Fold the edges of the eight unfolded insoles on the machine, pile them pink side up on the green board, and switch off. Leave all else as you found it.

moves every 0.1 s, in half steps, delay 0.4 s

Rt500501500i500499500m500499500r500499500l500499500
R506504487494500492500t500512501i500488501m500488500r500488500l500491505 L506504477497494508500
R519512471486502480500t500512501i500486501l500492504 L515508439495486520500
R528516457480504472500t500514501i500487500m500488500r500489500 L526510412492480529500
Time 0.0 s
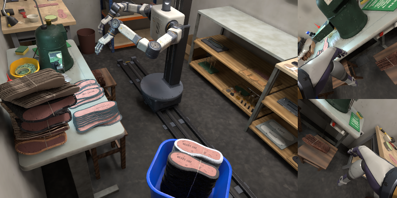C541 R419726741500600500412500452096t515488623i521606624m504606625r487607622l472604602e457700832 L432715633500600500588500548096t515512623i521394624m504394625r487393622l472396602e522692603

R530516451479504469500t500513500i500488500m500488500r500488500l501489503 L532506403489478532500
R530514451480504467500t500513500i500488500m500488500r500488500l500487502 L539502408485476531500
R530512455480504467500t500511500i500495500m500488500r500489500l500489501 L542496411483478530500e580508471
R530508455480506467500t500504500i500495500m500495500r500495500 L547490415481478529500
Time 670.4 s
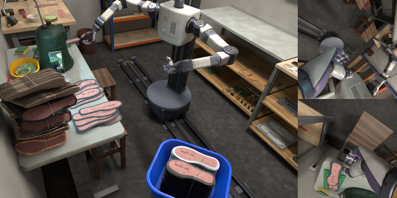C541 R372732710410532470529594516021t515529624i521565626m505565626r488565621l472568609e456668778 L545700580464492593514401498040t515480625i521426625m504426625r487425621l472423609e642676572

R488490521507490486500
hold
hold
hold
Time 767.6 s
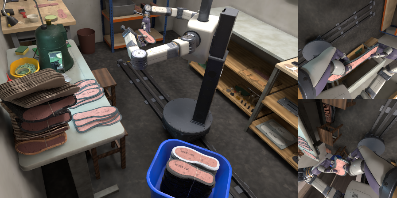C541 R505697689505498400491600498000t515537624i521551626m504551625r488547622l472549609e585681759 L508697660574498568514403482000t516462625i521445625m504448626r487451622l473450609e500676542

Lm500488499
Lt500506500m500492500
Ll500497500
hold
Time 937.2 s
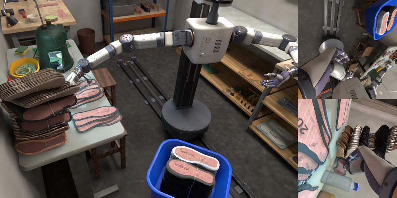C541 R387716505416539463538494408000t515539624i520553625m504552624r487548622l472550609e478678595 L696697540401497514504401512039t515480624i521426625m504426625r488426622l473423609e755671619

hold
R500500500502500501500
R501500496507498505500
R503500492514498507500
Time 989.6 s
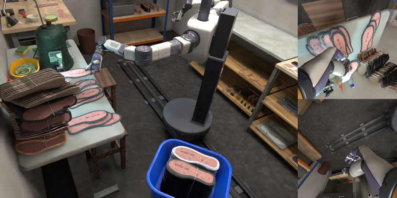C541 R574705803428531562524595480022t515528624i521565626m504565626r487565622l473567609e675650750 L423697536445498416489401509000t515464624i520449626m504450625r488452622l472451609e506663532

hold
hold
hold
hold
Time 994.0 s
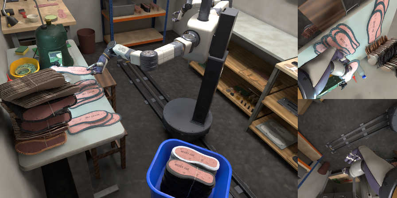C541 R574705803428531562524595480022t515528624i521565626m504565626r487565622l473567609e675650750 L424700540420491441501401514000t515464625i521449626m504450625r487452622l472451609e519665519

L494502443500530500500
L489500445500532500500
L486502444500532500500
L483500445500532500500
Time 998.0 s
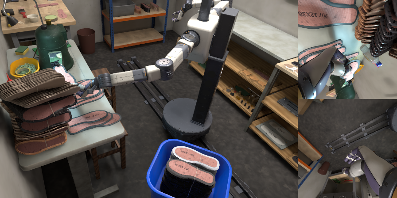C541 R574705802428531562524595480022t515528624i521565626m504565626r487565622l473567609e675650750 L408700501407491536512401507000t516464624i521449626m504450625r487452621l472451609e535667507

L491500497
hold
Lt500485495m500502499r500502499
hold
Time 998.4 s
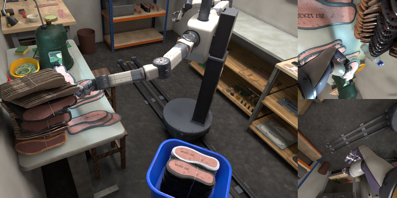C541 R574705802428531562524595480022t515528624i521565626m504565626r487565622l473567609e675650750 L407700500409492541512401506000t516464624i521449626m504450625r488452622l472451609e531667510

hold
hold
R475498510502490501500t500489500i500511500m500511500r500510500l500511500 L516498491
R451496519505480504500t500487500i500513500m500513500l500512500 L532496481
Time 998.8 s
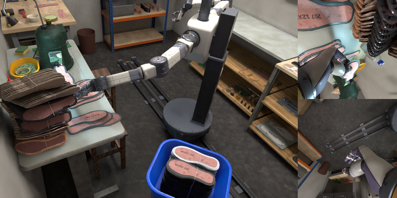C541 R574705802428531562524595480022t515528624i521565626m504565626r487565622l473567609e675650750 L406700500410491544513401506000t515464624i521449626m504450625r488452622l472451609e528667511

R436496524507474505500r500511500l500510500 L549492475
R438496521507474505500r500505500 L553488480
R438496512505474504500t500499500 L568484481
R439494504505474504500 L573480496502502501500e583518468
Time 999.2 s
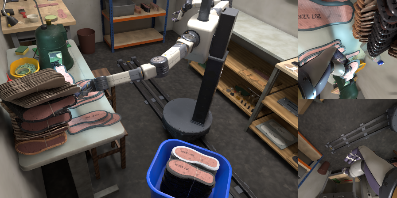C541 R571705804425530559524595482033t515523624i521571626m504571626r487571622l473574610e673652752 L407700499410491544513401506000t515464624i521449626m504450625r488452621l472451609e532667509

R441496500506472506500 L572480523502506501500e582520471
R442496497506474506500 L566484555500512500500
R442496490504474506500 L558492588500516500500
R443494482504474506500 L553498609500520500500
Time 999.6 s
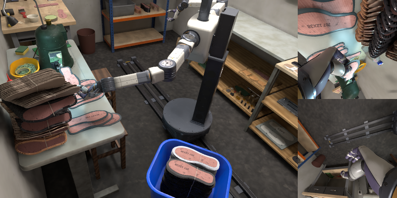C541 R560704806416526547524596489047t515516624i521578626m504578626r487578622l473580610e668657757 L417698495410491543513401506000t515464624i521449626m504450625r488452621l472451609e541668505

R443494474504474506500 L550502623500522500500
R445494468504474506500 L548502623500522500500t502485495e540502495
R447494463504474506500 L546502622500520500500
R448494454504474506500 L544502623500522500500
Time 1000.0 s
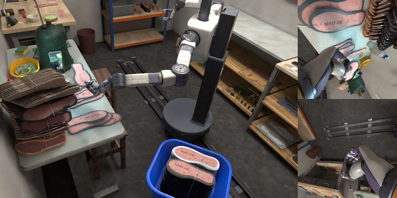C541 R547703805408521532522598497047t515516624i521578626m504578626r487578622l473580610e661662761 L431695505413491549513401505000t515464624i521449626m504450625r488452621l472451609e557671500

R451496447504474508500 L543502625500522500500
R454496444502474507500 L539500624502522501500
R457496441502474507500 L539500626502522501500e494494500
R458494437502476505500 L538500628500522500500e480494502
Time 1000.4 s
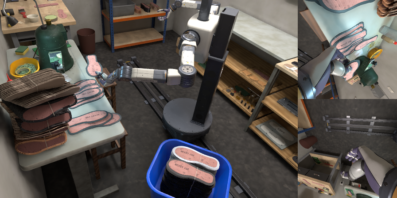C541 R536702799403517515518598503047t515516624i521578626m504578626r487578622l473580610e655667763 L441695529421491560514401504000t515464624i521449626m504450625r488452621l472451609e565670499

R460496433502476505500 L536502629500522500500e469492504
R464494432502478507500 L532502628500522500500e460490505
R469496430502480507500 L530502627500522500500e448492509
R472496429502480507500 L529500629500522500500e438494512
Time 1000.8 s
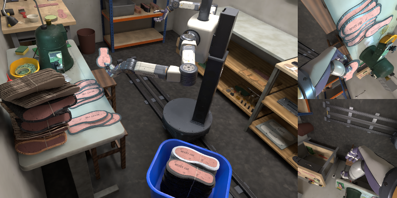C541 R526700785401512496511599508047t515516624i521578626m504578626r487578622l473580610e649672765 L450695558432491572514401501000t515464624i521449626m504450625r488452621l472451609e565668498

R472496429501480504500 L527500628501524498500e430498518
R474496428501480504500 L524502631501524498500
R476496428501482504500 L520502630500522500500
R479496427501482504500 L520502630500522500500
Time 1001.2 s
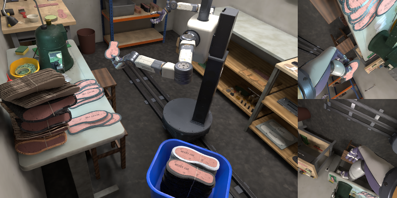C541 R519699773402508483506599511047t515516624i521578626m504578626r487578622l473580610e646674766 L456696581441491581514401500000t515464624i521449626m504450625r488452621l472451609e558666499

R479496427501482504500 L519500629500522500500
R481494426501482504500 L515500632500524500500
R482496424498484506500 L511502633500524500500
R483496426498484506500e476510502 L507502632500522500500
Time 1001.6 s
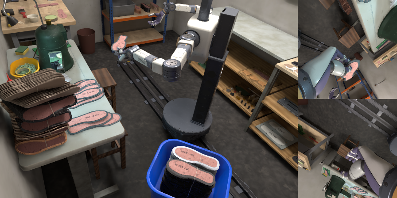C541 R514698756405505469501599512047t515516624i521578626m504578626r487578622l473580610e640677767 L462696611456491590514401497000t515464624i521449626m504450625r488452621l472451609e538666506

R484498425499484504500 L503502632500522500500
R486496423501484504500 L502500634500524500500e408500599
R486498423501484504500 L498502633500524500500
R487496428499486504500 L496500626500522500500
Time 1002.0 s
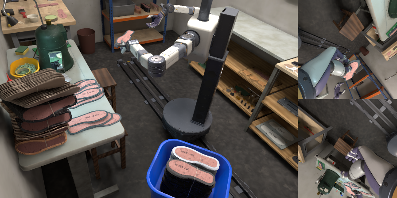C541 R510697740409502458496599512047t515516624i521578626m504578626r487578622l473580610e635680767 L466696637471491595513401495000t515464624i521449626m504450625r488452621l472451609e517668520

R492496455499492502500 L497502582500514500500
R498498480 L500500532
hold
L501498496
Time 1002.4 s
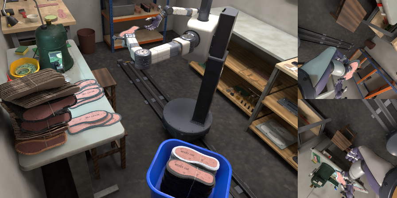C541 R508697727414499449492599511047t515516624i521578626m504578626r487578622l473580610e630683767 L467697661485491599512401493000t515464624i521449626m504450625r488452621l472451609e504669535

hold
Lt503484494
hold
R499502502
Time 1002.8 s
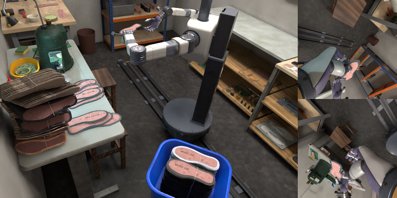C541 R507696721416498446491599511047t515516624i521578626m504578626r487578622l473580610e627684767 L467697671492491599512401492000t515464624i521449626m504450625r488452621l472451609e498670544

hold
hold
hold
hold
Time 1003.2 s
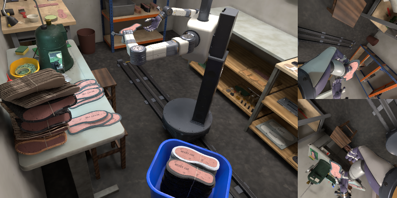C541 R507696721416498446491599511047t515516624i521578626m504578626r487578622l473580610e627684767 L467697671491491599512401492000t515463624i521449626m504450625r488452621l472451609e498670544

hold
hold
hold
hold
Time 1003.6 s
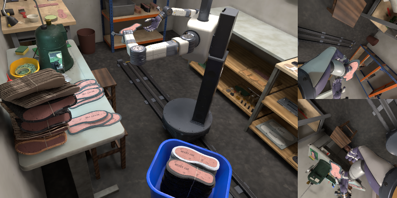C541 R507697721416498446491599511047t515516624i521578626m504578626r487578622l473580610e627685767 L467697671491491599512401492000t515463624i521449626m504450625r488452621l472451609e499670544

hold
hold
hold
hold
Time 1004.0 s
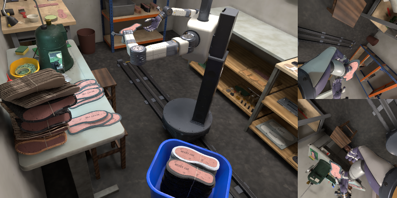C541 R507697721416498446491599511047t515516624i521578626m504578626r487578622l473580610e627685767 L467697671491491599512401492000t515463624i521449626m504450625r488452621l472451609e499670544

hold
hold
hold
hold
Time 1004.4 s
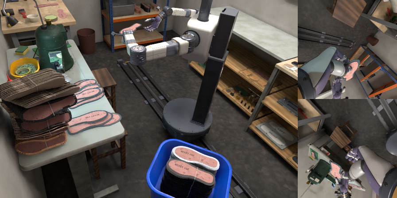C541 R507696721416498446491599511047t515516624i521578626m504578626r487578622l473580610e627685767 L467697671491491599512401492000t515463624i521449626m504450625r488452621l472451609e499670544

hold
hold
R470498496500492500500t500506500i500494500m500494500r500495500l500497500
R442494490501486498500e434512496
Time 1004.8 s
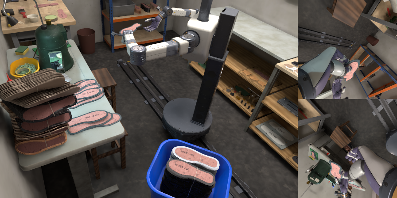C541 R507696721416498446491599511047t515516624i521578626m504578626r487578622l473580610e627685767 L467697671491491599512401492000t515463624i521449626m504450625r488452621l472451609e499670544

R431496485501486498500t500505500i500494500m500494500r500495500
R438496483501490498500t500504500i500493500m500494500r500495500l500497500
R454498480t500504500i500494500m500494500r500495500
R466498477t500504500i500493500m500494500r500495500l500497500
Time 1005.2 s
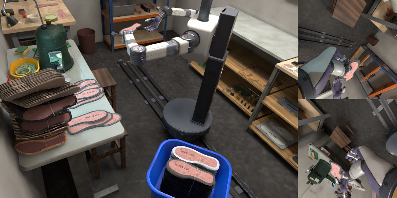C541 R505696721416498445491599511045t515517624i521577626m504577626r487577622l473579610e625685767 L467697671491491599512401492000t515463624i521449626m504450625r488452621l472451609e498670544

R480500485t500504500i500493500m500494500r500495500l500497500
Rt500505500i500493500m500494500r500495500l500497500
Rt500505500i500493500m500494500r500495500l500497500 Lt501485495m500502499
Rt500505500i500493500m500494500r500495500l500496500
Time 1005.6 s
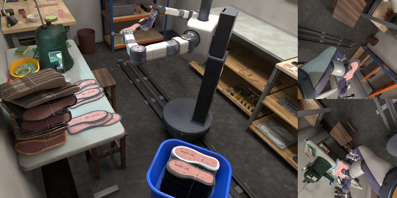C541 R493696717421499439491599510029t515523624i521567626m504568626r487570622l473575610e611688765 L466697671491491599512401492000t515463624i521449626m504450625r488452621l472451609e499669544

Rt500505500i500493499m500494499r500495500l500495500
Rt500505500i500493499m500494499r500495500l500495500
Rt500505500m500494500r500495500l500494499
Rt500505500r500495500l500494499
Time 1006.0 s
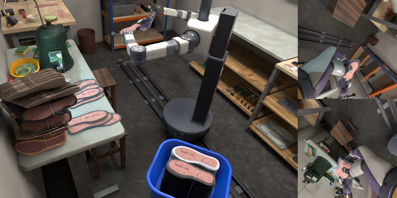C541 R490696715421500439492599510016t515529625i521559626m504560626r487563622l473572610e607688765 L467697671491491599512401492000t515463624i521449626m504450625r488452621l472451609e499669544

Rt500503499m500500499r500490500l500489500
Rt500507497i500495498m500500499l500486500
Rt501512495i499492496m500499498
Rt501513495i499491496
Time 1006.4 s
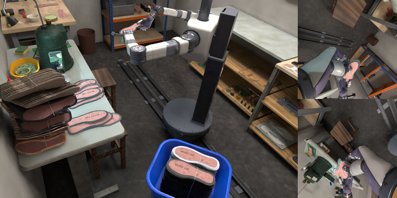C541 R491696715421500439492599510003t515534625i521552626m504553625r487557622l472565609e607688765 L467697671491491599512401492000t515463624i521449626m504450625r488452621l472451609e499669544

Rt501513496m501498499r501497499
hold
Rr501497498
hold
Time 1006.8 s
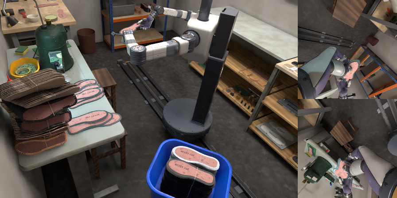C541 R491696715421500439492599510000t515536624i521552625m504551624r487548622l472550609e607688765 L467697671491491599512401492000t515464624i521449626m504450625r488452621l472451609e499669544

hold
R501498498
hold
hold
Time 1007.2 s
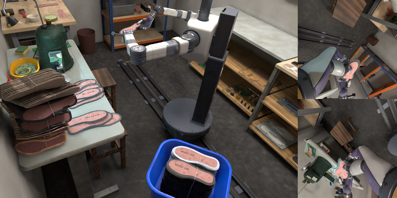C541 R491696715421500439491599510000t515537624i521552625m505551624r488548622l472549609e607688765 L467697671491491599512401492000t515463624i521449626m504450625r488452621l472451609e498669544

hold
hold
Lt502485495
Lt501493498i500503499m500501500r500501500
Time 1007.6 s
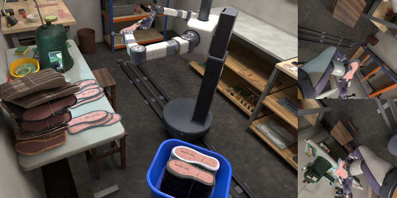C541 R491695715421500439491599510000t515537624i521552625m505551624r488548622l472549609e607688765 L467697671491491599512401492000t515463624i521449626m504450625r488452621l472451609e499669544

Lt500501500i500499500m500499500r500499500
Rr500498499 Lt500502500i500497501m500497500r500497500l500497500
Lt500504500i500494501m500495500r500496500l499495500
Lt500510499i500483499m500487500r500486500l499486501
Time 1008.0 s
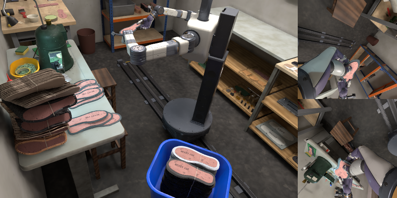C541 R491695715421500439491599510000t515537624i521552625m505551624r488548622l472549609e607688765 L467697671491491599512401492000t515464624i521449626m504450625r488452621l472451609e499669544

Lt500521499i500477499m500482500r500475501l500479501
Lt500516500i500478498m500479500l501477500
Lt500508500i500487499r500489500l501485500
Li500496500r500493499l501491499
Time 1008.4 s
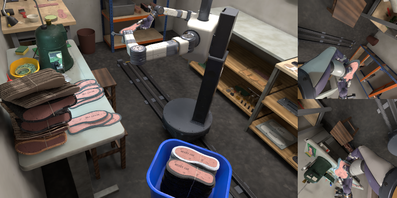C541 R491695715421500439491599510000t515537624i521552625m505551624r487548622l472549609e607688765 L467697671491491599512401492005t515467625i521447626m504447625r488450621l472448609e499669544

hold
hold
Lr500499500
hold
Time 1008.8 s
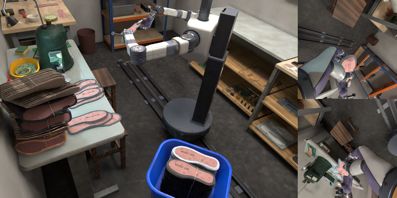C541 R491695715421500439492599510000t515537624i521552625m505551624r487548622l472549609e607688765 L467697671491491599512401492047t515484624i521422625m504423625r487426622l472422610e499669544

hold
L500502481
L504504453
L505506430
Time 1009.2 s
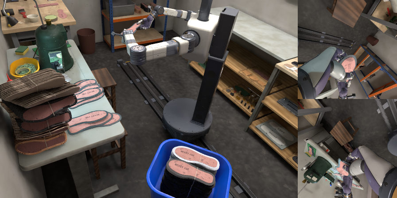C541 R491695715421500439492599510000t515537624i521552625m505551624r487548622l472549609e607688765 L467697671491491599512401492047t515484624i521422626m504422625r487422621l473420609e499669544

L508506422
R501500490500492500500 L507506424500502500500
R503502473500478500500 L507506426500506500500
R505502461500468500500 L507506431499516502500
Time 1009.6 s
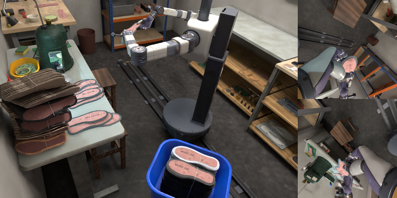C541 R491695715421500439492599510000t515537624i521552625m505551624r487548622l472549609e607688765 L467697666491491599512401492047t515484624i521422626m504422625r487422621l473420609e502670537

R508500458499464502500 L512506436499530504500
R512500460499462502500 L518504449498542506500
R513500462499462502500 L526500462500552506500
R514500465498462499500 L536498481500558506500
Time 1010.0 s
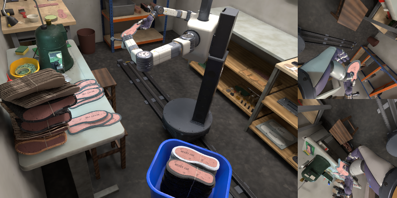C541 R491695713425500434491599510000t515537624i521552625m505551624r487548622l472549609e606689764 L468698652493491599512401492047t515484624i521422626m504422625r487422621l473420609e509670528

R518500468498464499500 L544500496502558507500
R521500471500464500500 L554500515502558507500
R521500476499464502500 L562502530502558507500e460508548
R522500478499464502500 L568500547502558507500
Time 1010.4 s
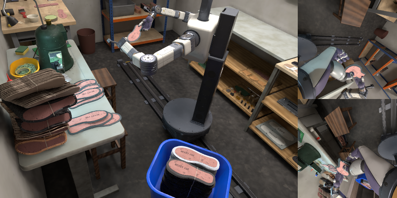C541 R494695703446499416488599507000t515537624i521552625m505551624r487548622l472549609e600691762 L474699640523493597512401490047t515484624i521422626m504422625r487422621l473420609e513673524

R524500479500462500500 L572500561502558507500
R527500482500462500500 L559502555502544507500
R526500486498464499500 L528502529
R522500491500474500500 L506500506500504500500
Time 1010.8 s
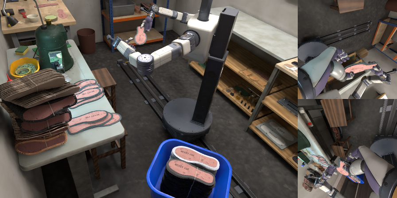C541 R499695697469498405486599503000t515537624i521552625m505551624r487548622l472549609e596693760 L486699643560493580511402484047t515484624i521422626m504422625r487422621l473420609e506675533

R511500493500486500500
R503500497 L501500498500500500500
hold
hold
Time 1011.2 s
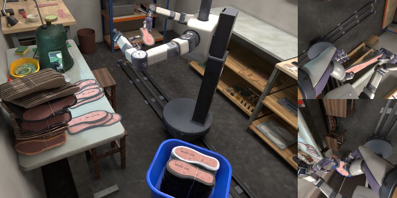C541 R505696694491498400486599499000t515536624i521552625m505551624r487548622l472549609e592693758 L496700651577495563510403480047t515484624i521422626m504422625r487422621l473420609e501677541

Rt502512496m500498499
hold
hold
hold
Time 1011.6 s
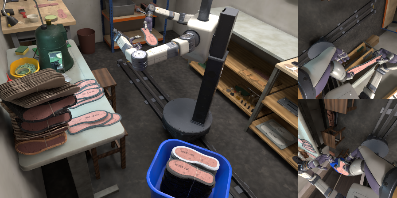C541 R507696693497498400486599498000t515536624i521552625m505551624r487548622l472549609e591693758 L496699651577495563510403480047t515484624i521422626m504422625r487422621l473420609e501677541

hold
hold
L518500515503500499500t500495500i500505500m500504500r500505500l500506500
L536502530504500499500
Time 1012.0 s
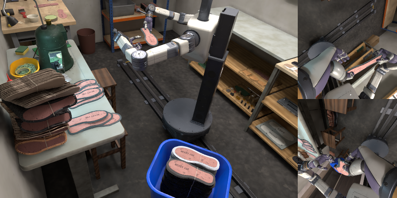C541 R507696693497498400486599499000t516536624i521552625m505551624r487548621l472549609e591693758 L496699651577495563510403480047t515484624i521422626m504422625r487422621l473420609e501677541

L548502538507500498500t500495500i500506500m500504500r500505500l500506500
L544502537507498498500t500496500i500506500m500504500r500505500l500506500
L538500532506498500500t500496500i500506500m500504500r500505500l500506500
R500500500 L533500528t500496500i500506500m500504500r500505500l500505500
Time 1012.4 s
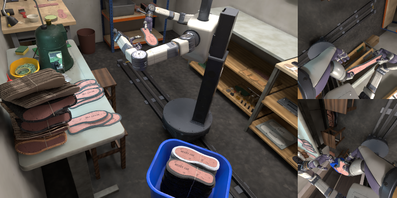C541 R507696693497498400486599499000t516536624i521552625m505551624r487548621l472549609e591693758 L499699652577494563510403479042t515482624i521425626m504425625r487424622l472423609e501677542

L530498523t500496500i500506500m500504500r500505500l500505500
L527498520t500496500i500506500m500504500r500505500l500505500e494496511
L515498512t500496500i500506500m500504500r500505500l500505500e495494509
Lt500496500i500506500m500504500r500505500l500504500e497492503
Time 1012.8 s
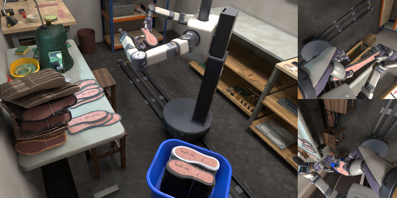C541 R507696693497498400486599499000t516536624i521552625m505551624r487548621l472549609e591693758 L507700660577491563510404475031t515477624i521432626m504430625r487431622l472431609e500679544

L500500500t500495500i500506500m500504500r500505500l500504500
Lt499495500i500507499m500504500r500505500l500504500
Lt499495500i500507499m500504500r500505500l500504500
Lt500495500i500505500m500504500r500505500l500504500
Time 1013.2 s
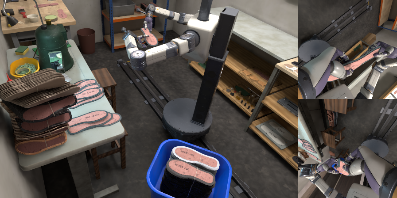C541 R507696693497498400486599499000t516536624i521552625m505551624r487548621l472549609e591693758 L511699663577491563510404475020t516472624i521440626m504435625r487437622l472437609e499678545

Lt500495500m500505500r500505500l500505500
Lt500500499i500500499m500505500r500505500l500505500
Lt500500499i500500499m500505500
Lm500505500
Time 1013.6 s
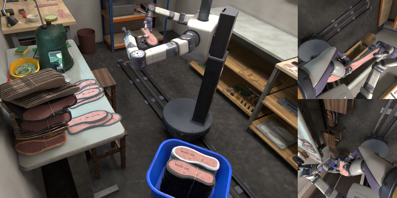C541 R507696693497498400486599499000t516536624i521551625m505551624r487548621l472549609e591693758 L511699663577491563510404475008t515466625i521448625m504440625r487443622l472442609e499678545

Lt500499500i500498500m500505500
Lt501493499i500504499m500499500r500504500l501504500
Lt501488497i500506498m500499499
Lt501485495i500507497m500500498
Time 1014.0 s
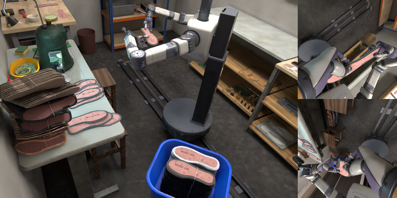C541 R507696693497498400486599498000t516536624i521551625m505551624r487548621l472549609e591693758 L511699663577491563510404475005t515467624i521450625m504446625r487449622l472447609e499678545

Lt501487496i499508497m500501499l500501500
Li498510496m500502500r500501500
Li498511496m500501500
Li499512496
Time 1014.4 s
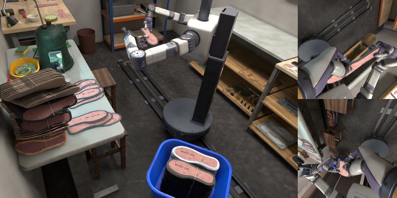C541 R507696693497498400486599498000t516536624i521551625m505551624r487548621l472549609e591693758 L511699663577491563510404475003t515466625i521450626m504447625r487452622l472450609e499678545

hold
Rt500512496r500499500
hold
hold
